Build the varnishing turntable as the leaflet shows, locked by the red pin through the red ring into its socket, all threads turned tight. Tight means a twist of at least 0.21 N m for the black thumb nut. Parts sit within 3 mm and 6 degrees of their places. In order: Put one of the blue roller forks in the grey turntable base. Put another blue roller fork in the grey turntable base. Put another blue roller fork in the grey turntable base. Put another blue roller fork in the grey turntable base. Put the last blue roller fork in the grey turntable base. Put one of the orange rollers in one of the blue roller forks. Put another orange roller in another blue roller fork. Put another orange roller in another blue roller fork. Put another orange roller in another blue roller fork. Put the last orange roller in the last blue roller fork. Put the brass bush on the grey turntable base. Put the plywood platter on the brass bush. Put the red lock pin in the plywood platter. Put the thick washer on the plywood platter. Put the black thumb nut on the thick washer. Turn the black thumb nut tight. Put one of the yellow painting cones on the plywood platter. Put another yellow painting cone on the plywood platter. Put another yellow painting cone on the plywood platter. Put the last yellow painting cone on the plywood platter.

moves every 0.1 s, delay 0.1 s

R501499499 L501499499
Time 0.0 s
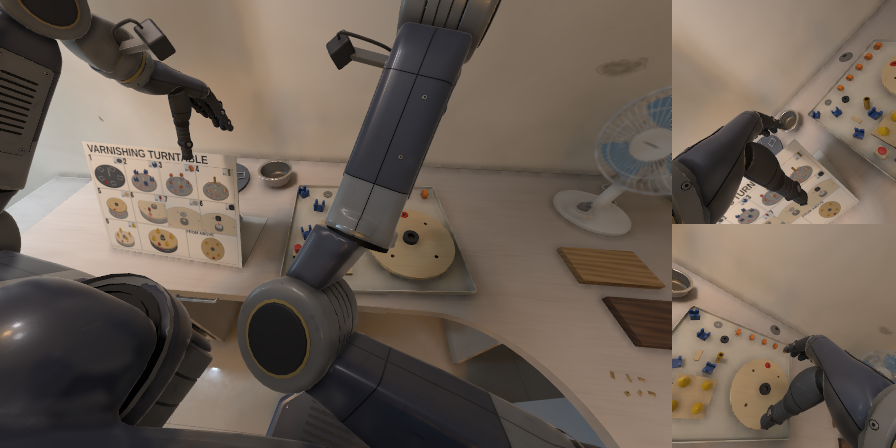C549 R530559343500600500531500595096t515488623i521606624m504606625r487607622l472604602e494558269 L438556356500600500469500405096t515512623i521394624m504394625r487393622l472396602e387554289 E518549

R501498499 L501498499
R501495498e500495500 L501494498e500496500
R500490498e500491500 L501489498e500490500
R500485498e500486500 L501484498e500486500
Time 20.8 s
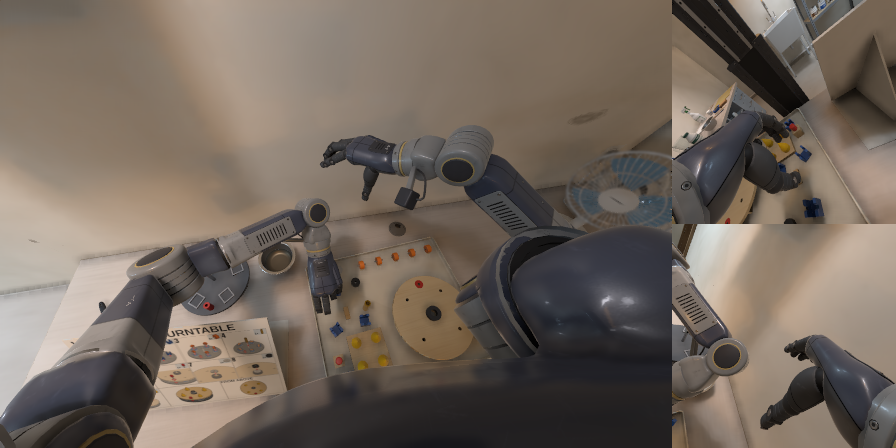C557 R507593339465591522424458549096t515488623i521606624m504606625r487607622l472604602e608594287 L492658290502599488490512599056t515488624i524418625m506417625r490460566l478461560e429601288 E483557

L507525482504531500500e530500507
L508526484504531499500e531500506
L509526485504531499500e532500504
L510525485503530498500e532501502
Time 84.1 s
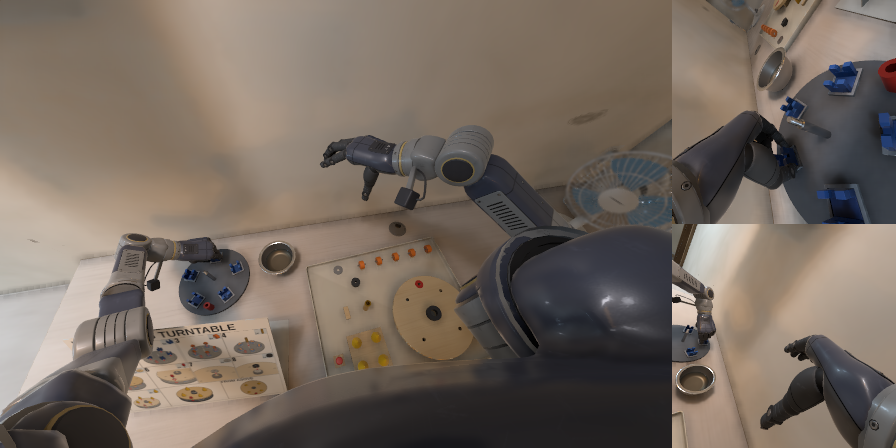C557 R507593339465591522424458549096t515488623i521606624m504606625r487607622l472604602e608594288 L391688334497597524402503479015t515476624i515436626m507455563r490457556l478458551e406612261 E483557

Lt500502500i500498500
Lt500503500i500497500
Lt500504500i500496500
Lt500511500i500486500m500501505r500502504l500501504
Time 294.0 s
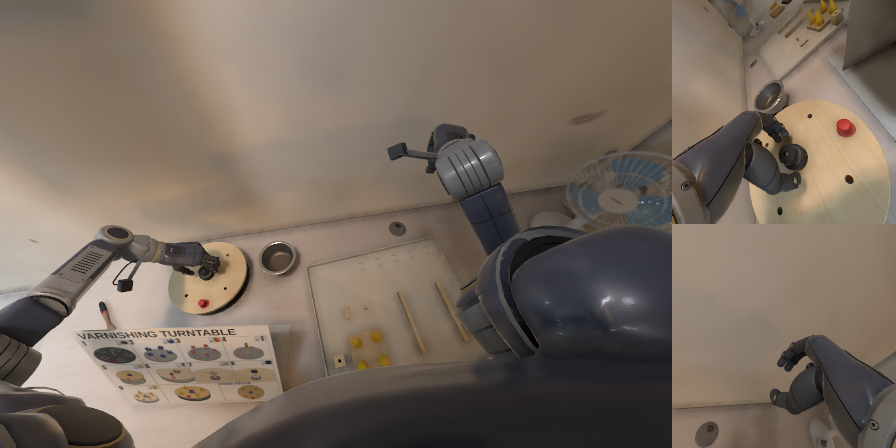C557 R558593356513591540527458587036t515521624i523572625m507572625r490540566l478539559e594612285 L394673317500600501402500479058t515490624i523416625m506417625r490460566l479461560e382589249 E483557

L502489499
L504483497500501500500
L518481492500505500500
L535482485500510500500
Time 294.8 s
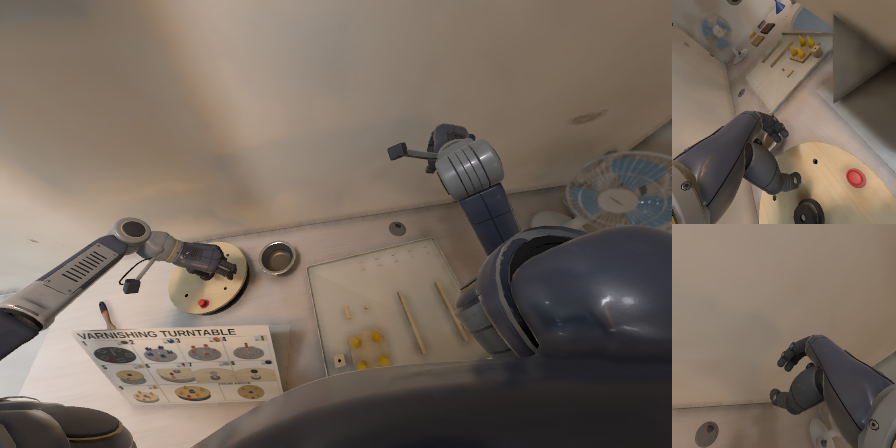C557 R558593356513591540527458587036t515521624i523572625m507572625r490540566l478539559e594612285 L420660307500600501400500505058t515490624i523416625m506417625r490460566l479461560e377581243 E483557

L559486476500518500500e501495513
L558487475500518500500e503496518
L559488475500518499500e506498524
L559489475500518499500e510500530
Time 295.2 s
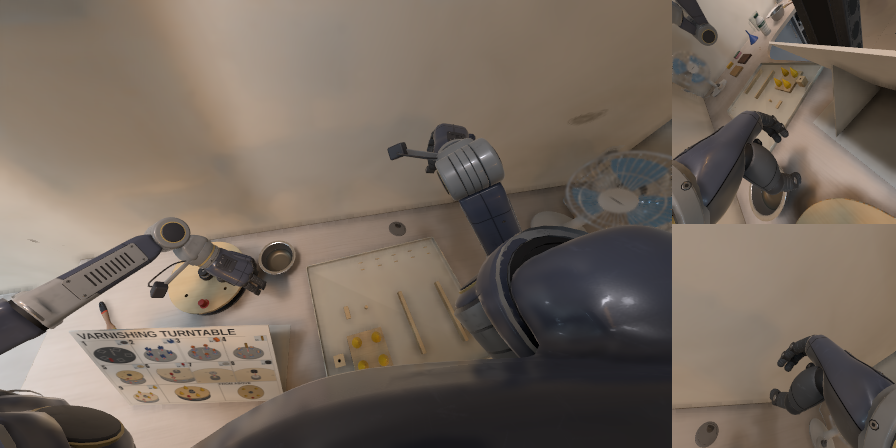C557 R558593356513591540527458587036t515521624i523572625m507572625r490540566l478539559e594612285 L448654295500600501407499536058t515490624i523416625m506417625r490460566l479461560e378579250 E483557

L559491476500518499500e514501536
L559492475500518499500
L559494475500518500500
L559496475500517500500e536508548
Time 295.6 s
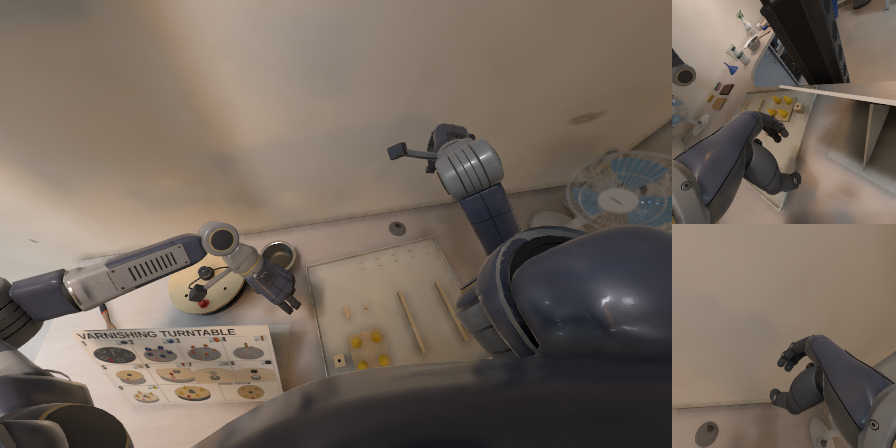C557 R558593356513591540527458587036t515521624i523572625m507572625r490540566l478539559e594612285 L471651286500600501418499557058t515490624i523416625m506417625r490460566l479461560e387581268 E483557

L559499475500517500500e543508548
L559502475500518499500e550511545
L559507475500518499500e558514540
L557513476500517499500e563516533
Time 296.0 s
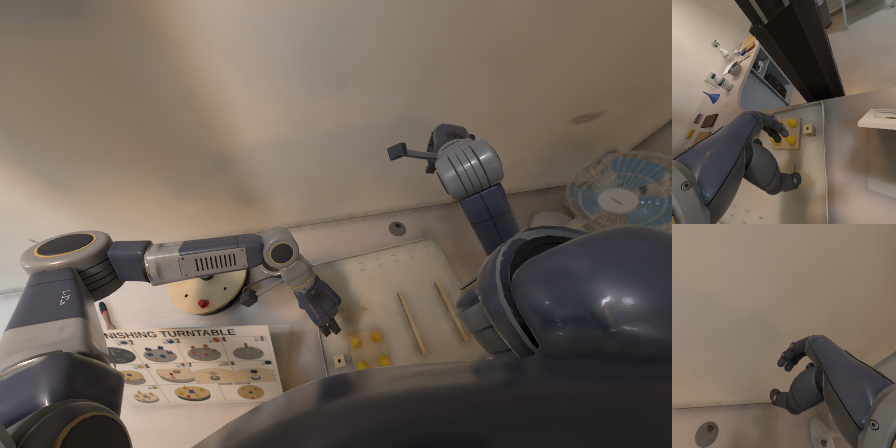C557 R558593356513591540527458587036t515521624i523572625m507572625r490540566l478539559e594612285 L496652276500600500436499577058t515490624i523416625m506417625r490460566l479461560e409585288 E483557

L552523477500516499500e562519522
L544532480500514499500e557521511
L529537487500509499500e541521501
L515538493501505499500e524520495
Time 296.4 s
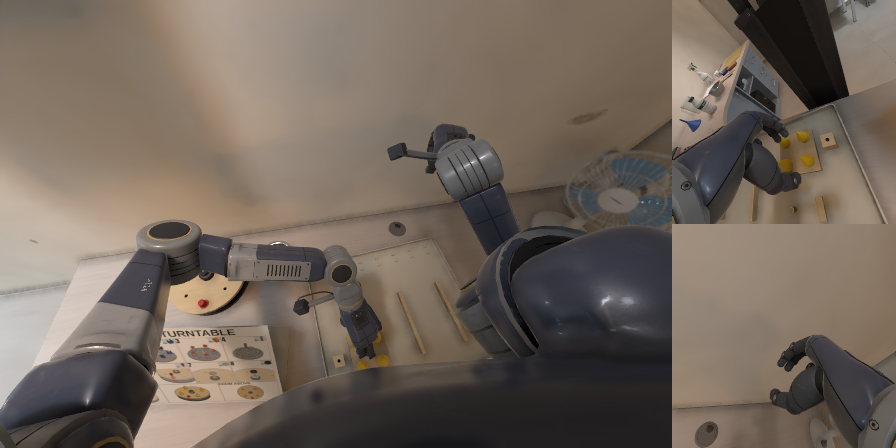C557 R558593356513591540527458587036t515521624i523572625m507572625r490540566l478539559e593612285 L515665268499600500453500588058t515490624i523416625m506417625r490460566l479461560e432594294 E483557

L504531497e511515494
L500521498
L499511499
hold
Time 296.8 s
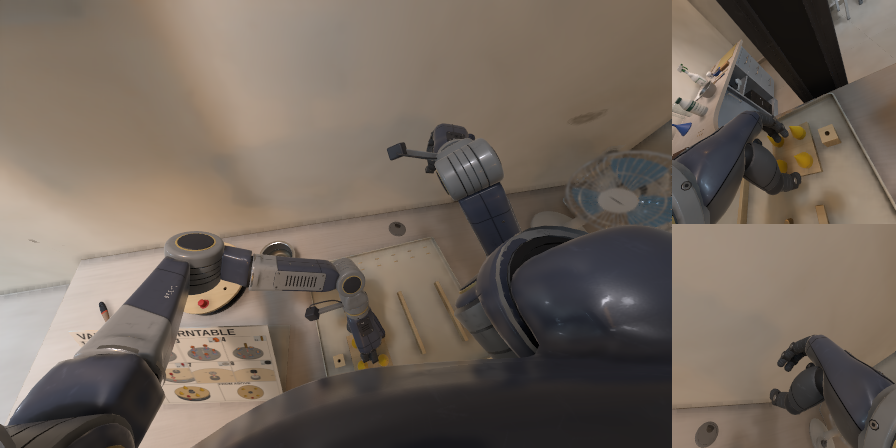C557 R558593356513591540527458587036t515521624i523572625m507572625r490540566l478539559e594612285 L517675267500600500454500589058t515490624i523416625m506417625r490460566l479461560e436598291 E483557

hold
hold
L499499500
hold
hold
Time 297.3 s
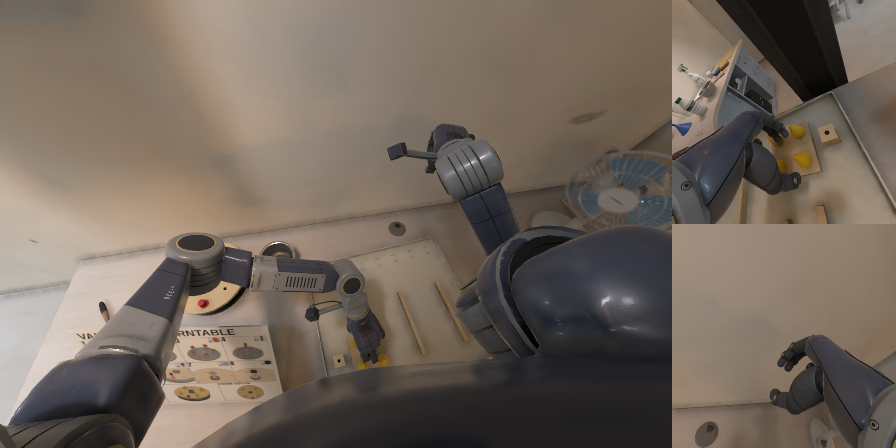C557 R558593356513591540527458587036t515521624i523572625m507572625r490540566l478539559e594612285 L517675267500600501454500589058t515490624i523416625m506417625r490460566l479461560e436598291 E483557

L498499499
hold
hold
hold
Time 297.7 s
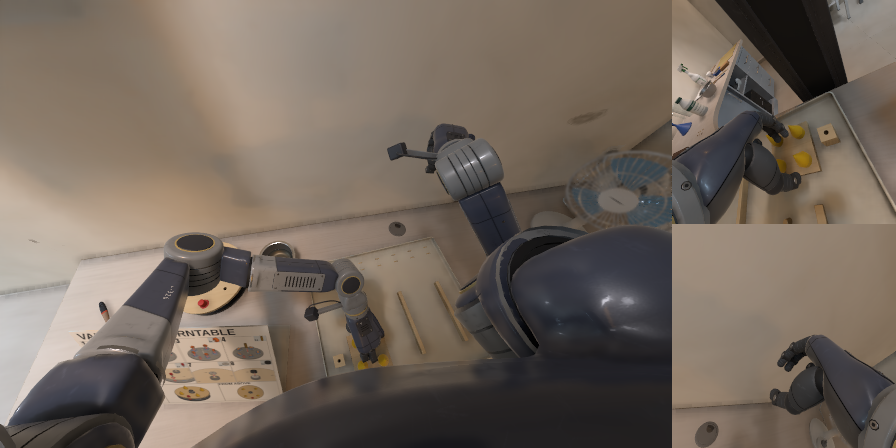C557 R558593356513591540527458587036t515521624i523572625m507572625r490540566l478539559e594612285 L516675267500600501454500589058t515490624i523416625m506417625r490460566l479461560e435598291 E483557

L500507500t500493500i500505500m500504500
L500515500
L500520499i500505500m500505500
L499521499t500496500i500505500m500504500
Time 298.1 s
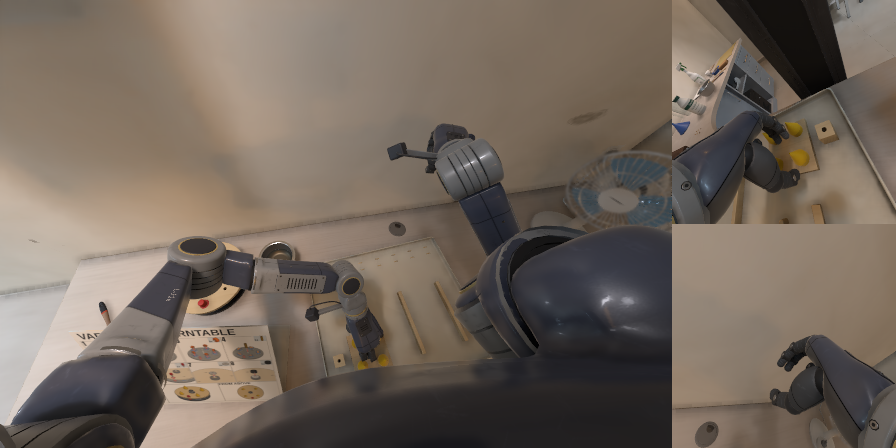C557 R558593356513591540527458587036t515521624i523572625m507572625r490540566l478539559e594612285 L517681268500600501454500589047t515484624i523421625m506421625r490460566l479461560e437601290 E483557

L499521498t500496500i500505500m500504500e506508495
L499519499i500505500m500504500
L500514499t500496500i500505500m500504500
L500509499t500496500i500505500m501504500
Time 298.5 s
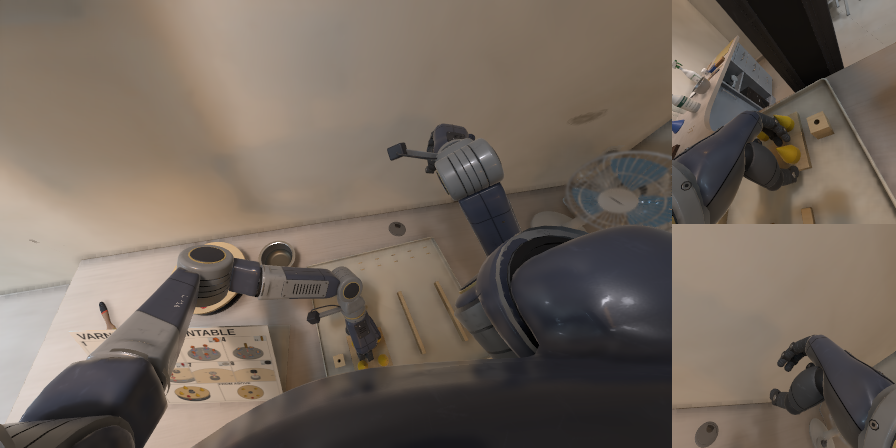C557 R558593356513591540527458587036t515521624i523572625m507572625r490540566l478539559e594612285 L517689268500600500454500589036t515479624i523429626m506427625r490460566l479461560e439605287 E483557

Lt500496500i500505500m501504500
L499501499t500496500i500505500m500504500
Lt500496500i500505500m500504501
Lt499496500i500501500m500504501
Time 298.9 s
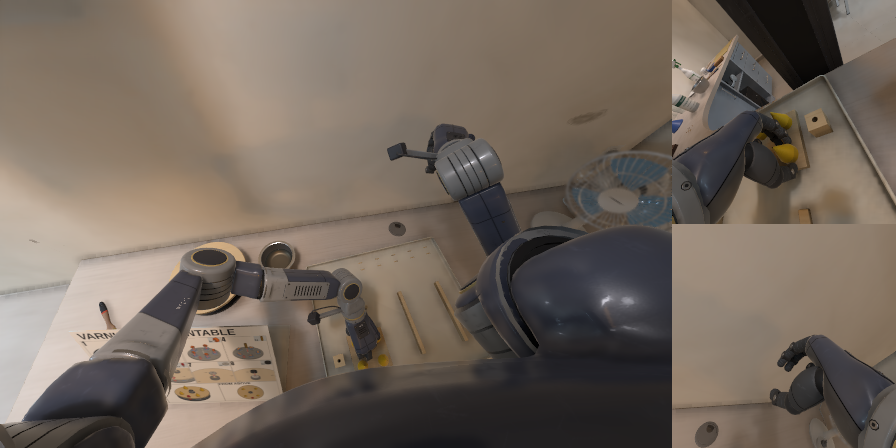C557 R558593356513591540527458587036t515521624i523572625m507572625r490540566l478539559e594612285 L517690268500600501454500589027t516475624i524433626m506432625r490460566l479461560e439605287 E483557

Lt499496500m500505500
Lt500501500m500503500
Lt501492498i499507498m500504498r500500499l500500499
L499499499t501485496i499510498m499507497r500500497l500500497
L499493499t501484495i499510497m499508496l501500497
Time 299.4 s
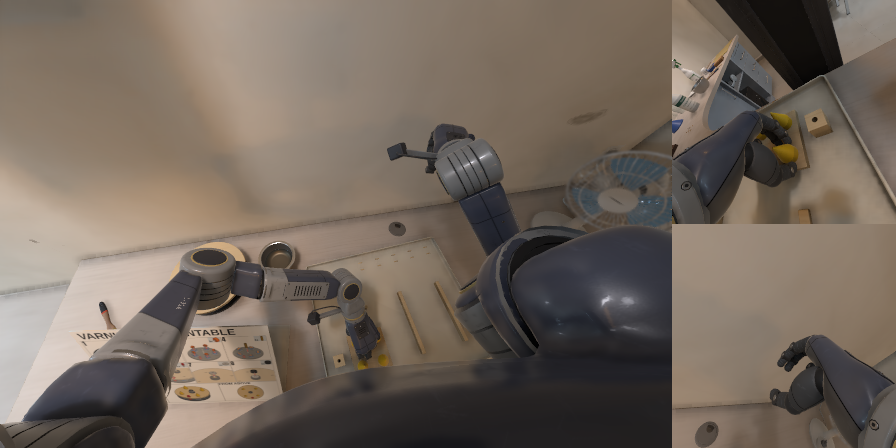C557 R558593356513591540527458587036t515521624i523572625m507572625r490540566l478539559e594612285 L516690268500600501454500589024t515473624i523434625m507434626r490460565l479461559e439605287 E483557

L499485501500499500500m500508497r500500497
L495479507500497500500t502484495i499510497r500500497l501499497
L488478514501494501500e481486507
L477481525502490501500t502483496r500500497l500500498e471484505
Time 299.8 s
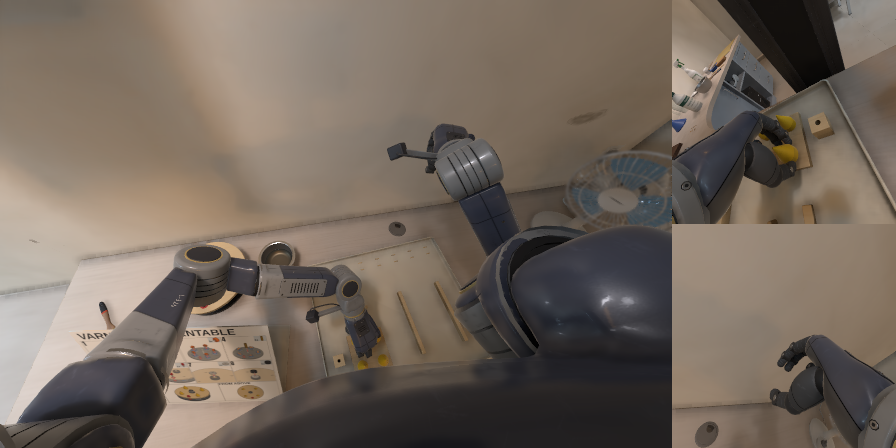C557 R558593356513591540527458587036t515521624i523572625m507572625r490540566l478539559e594612285 L515683270500600501451499587022t515472624i524435625m507435625r490460561l479460555e434601289 E483557

L469485535502486501500t502482495r500499497l500500498e463486499
L462488540502483502500m499508497l500500498e460488493
L458490541502482502500t502480494i498511497m499509497r500499498l500499498e461488490
L456492541502482502500t502478493i498512497m499510496e463487488
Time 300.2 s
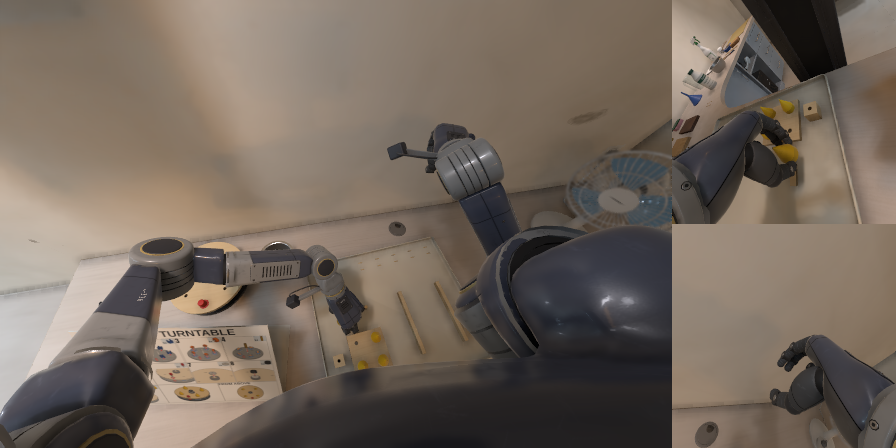C557 R558593356513591540527458587036t515521624i523572625m507572625r490540566l478539559e594612285 L501677286497600504433495574022t515472624i524435625m506435625r490459558l479460553e417595287 E483557

L455493540502483503500r499499499l500499499e467488487
L453494537502483503500r499499499l500499499e470489486
L451495536502483503500e472490485
L449495535502483503500e475491484
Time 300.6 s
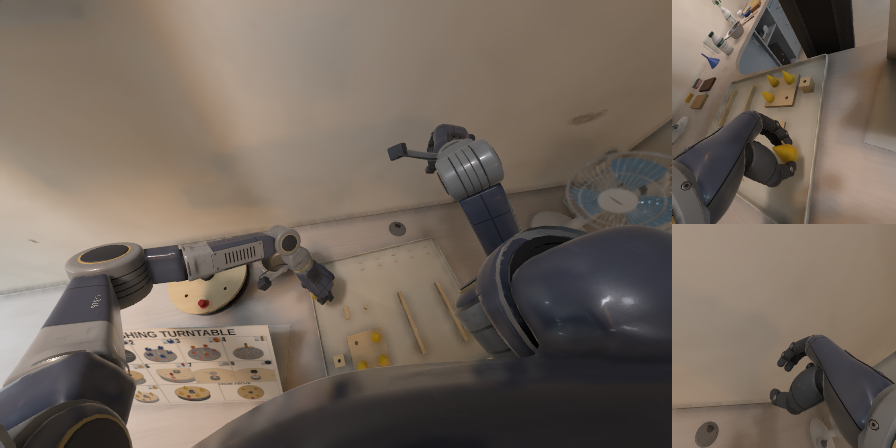C557 R558593356513591540527458587036t515521624i523572625m507572625r490540566l478539559e594612285 L481674303493600505416491554022t515472624i524435626m506435625r490458557l478459551e403590280 E483557

L449495532501483503500t503478493i498513496r500498499e478492484
L447496530501484503500e481492485
L447496529501484503500e484493487
L446497527501484503500e486494487
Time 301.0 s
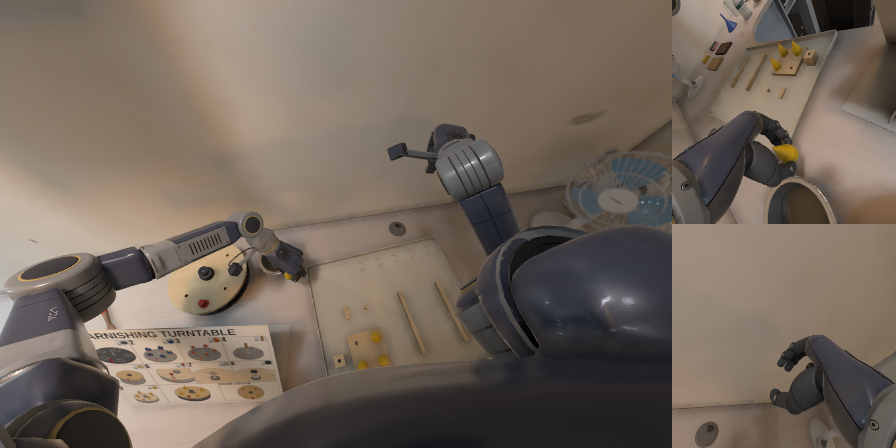C557 R558593356513591540527458587036t515521624i523572625m507572625r490540566l478539559e594612285 L458673318488599504406487531022t515472624i524435626m506435625r490457556l478458551e394587273 E483557

L444497525501483504500e488495488
L443497522501483503500e489495489
L443498520501484503500e492497492
L443499518500484503500e494496493
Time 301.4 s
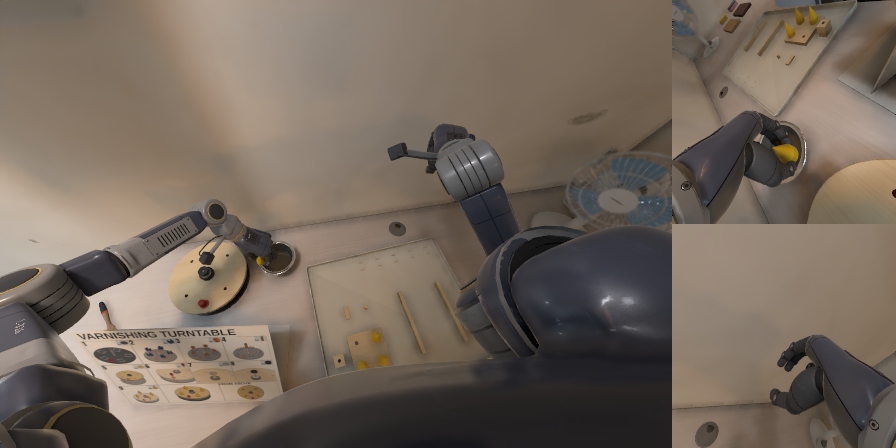C557 R558593356513591540527458587036t515521624i523572625m507572625r490540566l478539559e594612285 L433671328482598501402482506022t515472624i524435626m506435625r490457556l478458551e389585268 E483557

L446499515500485503500e496497496
L453500511500487503500e498499498
L462502507500490503500e500501499
L476506503500493502500e502502501
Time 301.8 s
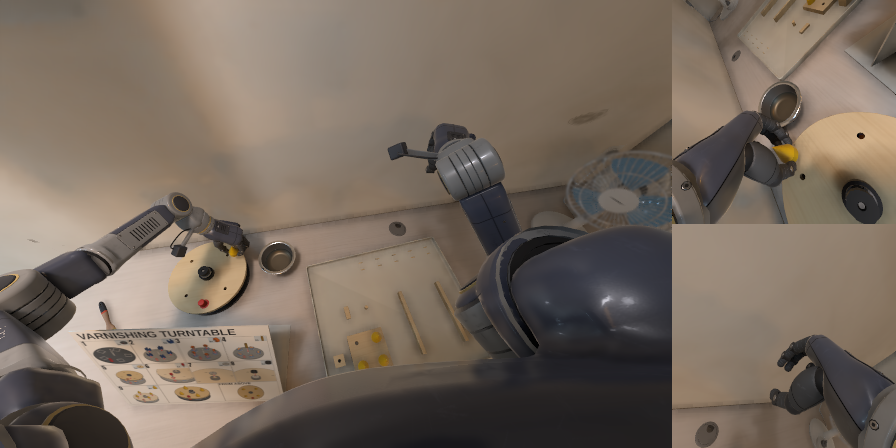C557 R559592356513591540527458587036t515521624i523572625m507572625r490540566l478539559e594612285 L411671335479598497403479486022t515472624i524435626m506435625r490457556l478458551e388584267 E483557

L489509501
L497506500
hold
L500499499
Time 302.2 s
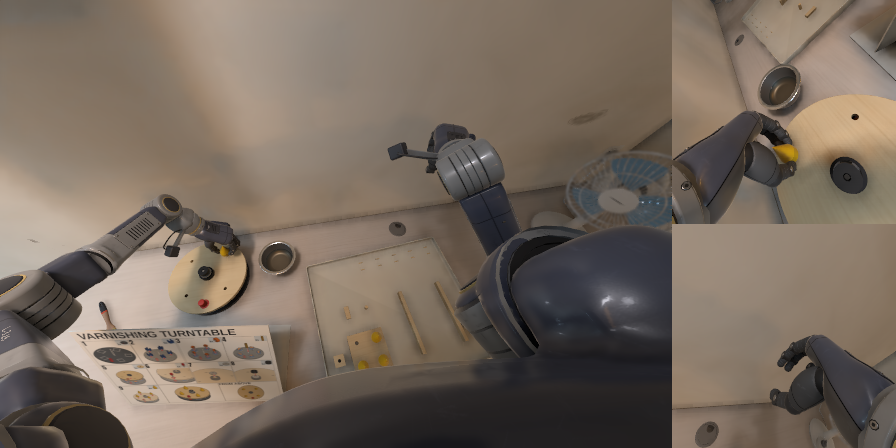C557 R558593356513591540527458587036t515521624i523572625m507572625r490540566l478539559e594612285 L406674335478597496404478482022t515472624i524435626m506435625r490457556l478458551e389586267 E483557

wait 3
L501499499
hold
L501499499
Lm500509497
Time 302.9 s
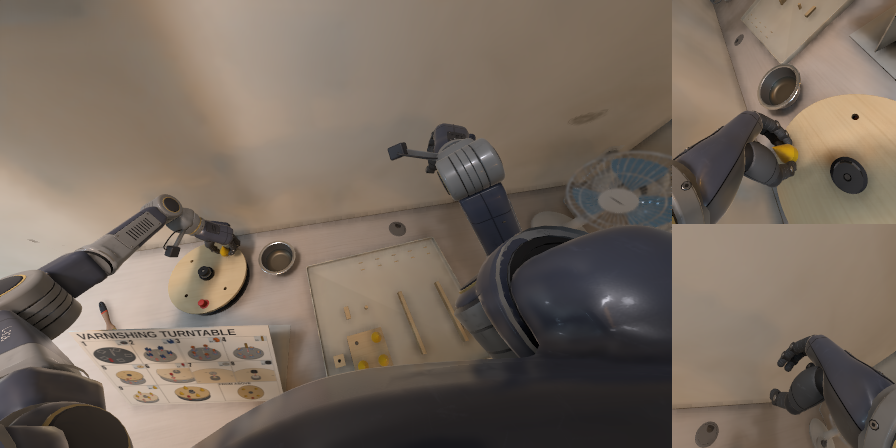C557 R558593356513591540527458587036t515521624i523572625m507572625r490540566l478539559e594612285 L406674335478597496404477482022t515472624i524435626m506435625r490457556l478458551e389586267 E483557

hold
hold
L501502499499499500500
L501505499498499500500
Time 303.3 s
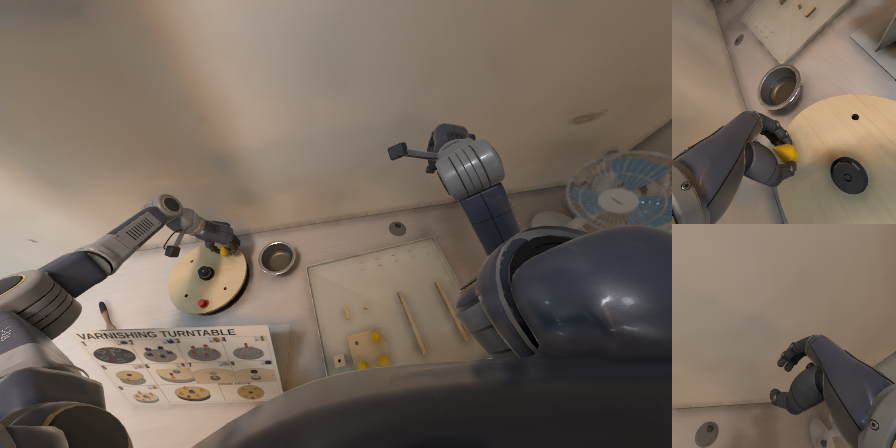C557 R558593356513591540527458587036t515521624i523572625m507572625r490540566l478539559e594612285 L406675335478597495404477481022t515472624i524435626m506435625r490457556l478458551e389586267 E483557

L500505499
L500503499
L501502499500500499500
L502501499500500497500
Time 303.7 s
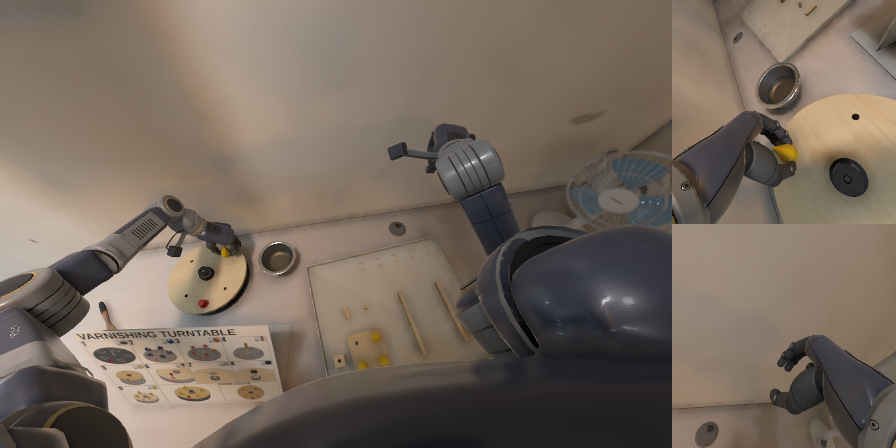C557 R558593356513591540527458587036t515521624i523572625m507572625r490540566l478539559e594612285 L406677335478597494404478481022t515472624i524435626m506435625r490457556l478458551e391587268 E483557

L500501498502500492500
L496501498503500487500
L495501498503500486500
L496503498502500488500
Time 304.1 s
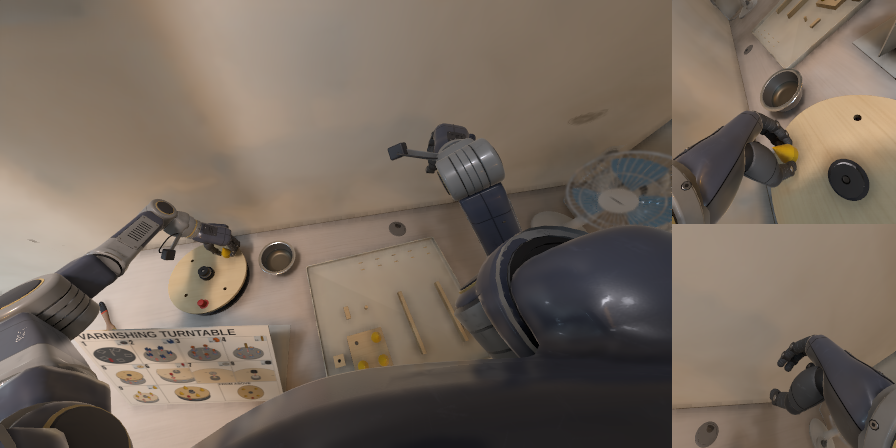C557 R558593356513591540527458587036t515521624i523572625m507572625r490540566l478539559e594612285 L406677335494600497402494481022t515472624i524435626m506435625r490457556l478458551e392592268 E483557

L498504498
L500503498501500498500
L500501499
hold
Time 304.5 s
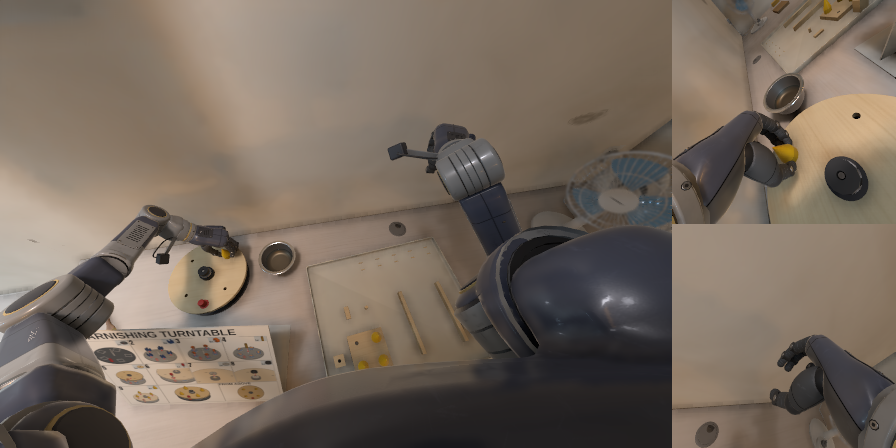C557 R558593356513591540527458587036t515521624i523572625m507572625r490540566l478539559e594612285 L406679335501600498402500481022t515472624i524435626m506435625r490457556l478458551e394594268 E483557

hold
hold
Lt502483495i498510497m500507498
Lt501494499i499504499m500502499
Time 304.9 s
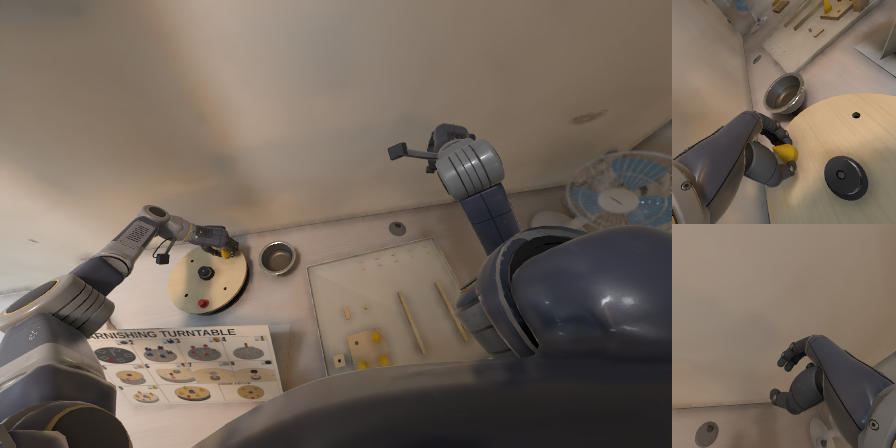C557 R558593356513591540527458587036t515521624i523572625m507572625r490540566l478539559e594612285 L406679335500600498402500481022t515472624i524435626m506435625r490457556l478458551e394594268 E483557

Lt500501500i500499500m500499500
Lt500502500i500498500m500498500
Lt500503500i500497500m500497500
Lt500504500i500496500m500496500
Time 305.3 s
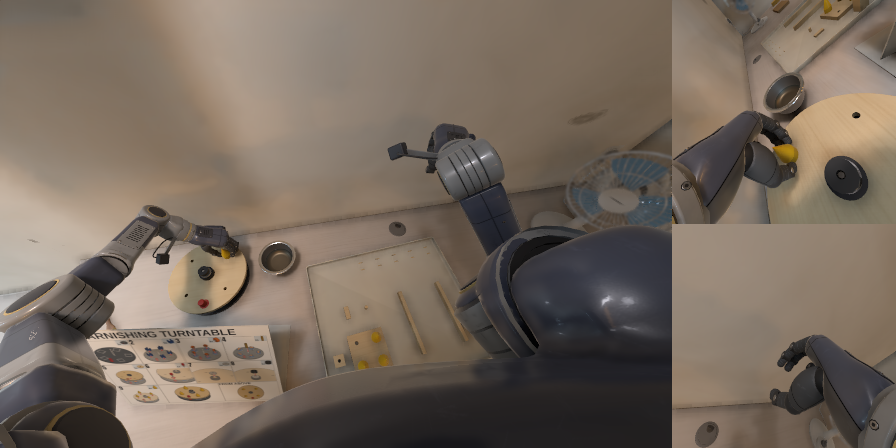C557 R558593356513591540527458587036t515521624i523572625m507572625r490540566l478539559e594612285 L406679335500600498402500481027t515475624i524432626m506433625r490457556l478458551e394594268 E483557

Lt500511500i500488500m500487500r500502504l500500503
Lt500514500i500482499m500481499r500501503l500501503
Li499483499m500481499r500502506l501502506
Li500494500m500490500r500501504
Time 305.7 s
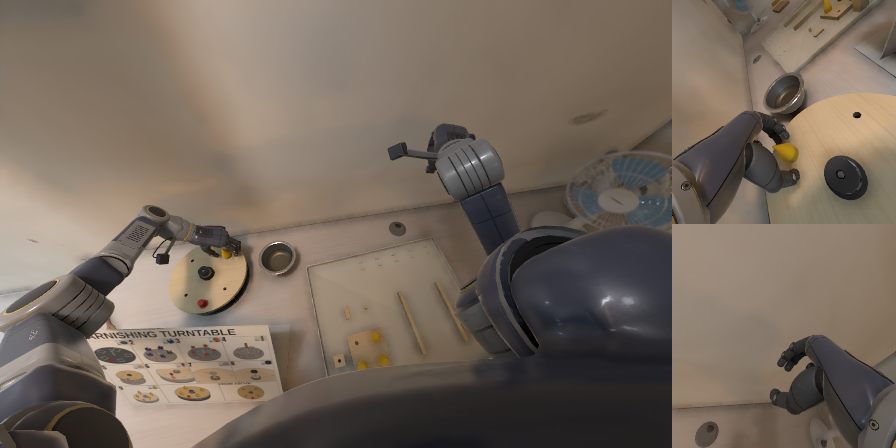C557 R558593356513591540527458587036t515521624i523572625m507572625r490540566l478539559e594612285 L406679335500600498402500481059t515488624i524415625m506414625r490458560l478460555e394594268 E483557

Li500502500m500501500r500500504l500500503
Lm500505500r500500502l500500502
Lm500505500r500500502
hold
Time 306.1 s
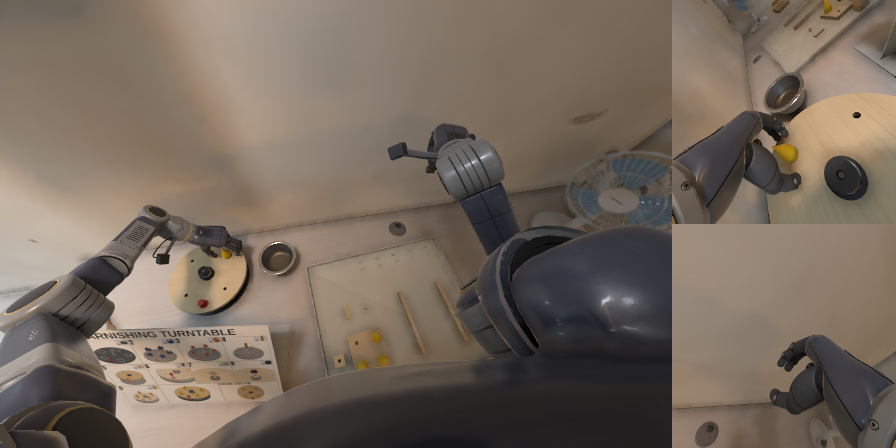C557 R558593356513591540527458587036t515521624i523572625m507572625r490540566l478539559e594612285 L406679335500600498402500481059t515490624i524416625m506416625r490459564l478461559e394594268 E483557

L500498499r500500502l500500501
L500497499r500501501
L500495499r500501501
L500488498
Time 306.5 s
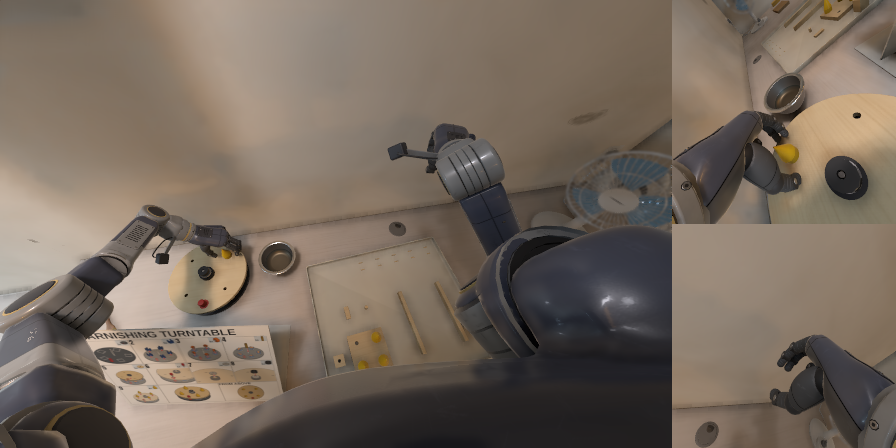C557 R558593356513591540527458587036t515521624i523572625m507572625r490540566l478539559e594612285 L406678335500600498402500481059t515490624i524416625m506417625r490460566l478461559e394593268 E483557

L502481497
L510475493500504500500e486486491
L522472487500509500500
L536478478500514500500
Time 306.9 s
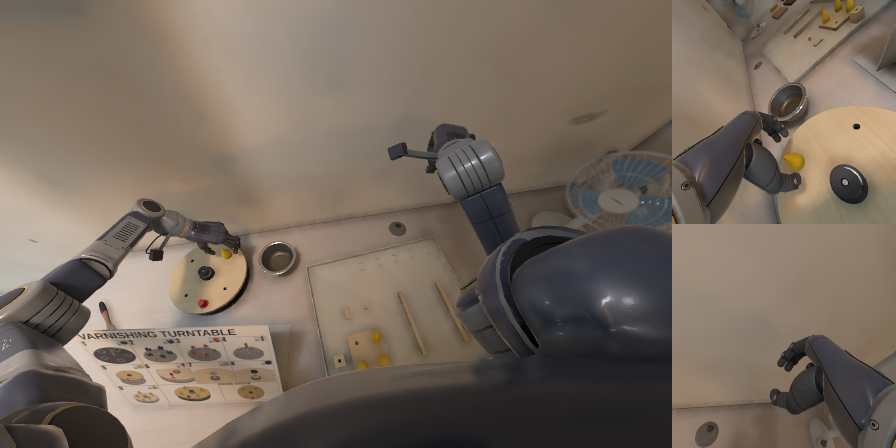C557 R559593356513591540527458587036t515521624i523572625m507572625r490540566l478539559e594612285 L410668332500600498401500487059t515490624i524416625m506417625r490460566l478461559e388588263 E483557

L548487470500518500500
L553494467500521500500e497498496
L554497467500522499500e500497503
L554499467500521499500
